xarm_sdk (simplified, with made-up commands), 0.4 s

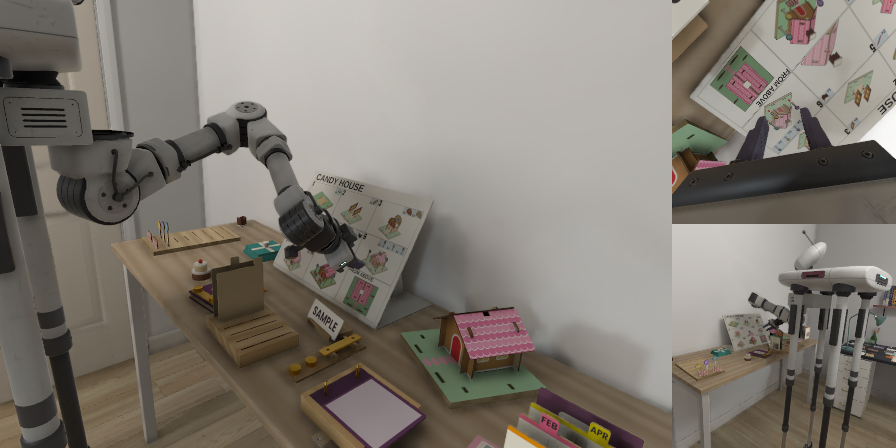R 718 -128 975, 77 36 -52, 1 82 57, 45. Base. Camera 239 -830 1301, 50 82 -29, 86 -51 4
arm.set_servo_cartesian([718.3, -128.1, 975.4, 132.6, 39.2, 145.1])
arm.set_gripper_position(350)
base.move(0.0, 0.0, 0.0)

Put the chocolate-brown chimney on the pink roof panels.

arm.set_servo_cartesian([709.6, -26.1, 977.2, 140.3, 42.5, 154.1])
